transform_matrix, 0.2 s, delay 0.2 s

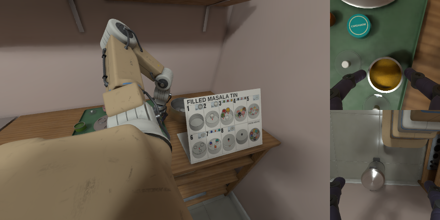R 273 -212 125, 0 0 -100, 0 100 0, 126, tips 0 -74 146, 0 74 147. L 133 591 47, -8 26 -96, 96 29 0, 62, tips 0 40 146, 0 -39 147. Base. Head 75 35. Camera 45 87 502, 22 78 -58, 96 -27 0
right matrix: -1.000 0.001 -0.001 0.273 0.001 1.000 0.001 -0.212 0.001 0.001 -1.000 0.125; gripper: 0.126; thumb: 0.000 -0.074 0.146; index: 0.000 0.074 0.147
left matrix: -0.281 0.956 -0.083 0.133 0.919 0.293 0.263 0.591 0.276 -0.003 -0.961 0.047; gripper: 0.062; thumb: 0.000 0.040 0.146; index: 0.000 -0.039 0.147
base: 0.000 0.000 0.000
head: 1.301 0.618

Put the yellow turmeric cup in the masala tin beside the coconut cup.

right matrix: -1.000 0.001 -0.002 0.273 0.001 1.000 0.001 -0.212 0.002 0.001 -1.000 0.125
left matrix: -0.280 0.957 -0.082 0.133 0.919 0.292 0.264 0.591 0.276 -0.001 -0.961 0.046; gripper: 0.050; thumb: 0.000 0.034 0.146; index: 0.000 -0.033 0.147
head: 1.299 0.619
